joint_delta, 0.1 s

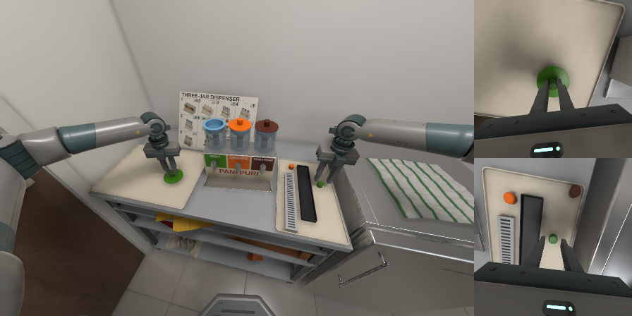R joints 98 54 -111 101 -88 75 -124, 599 -355 50, 0 0 -100, -16 -99 0, 41. L joints 86 49 -95 96 -94 82 -125, 628 323 33, 0 0 -100, 14 -99 0, 21. Torso joints 630. Base. Head 2 42. Camera 139 3 581, 74 3 -67, 4 -100 0

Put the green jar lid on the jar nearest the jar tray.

L511501504503508511501496 B500500500
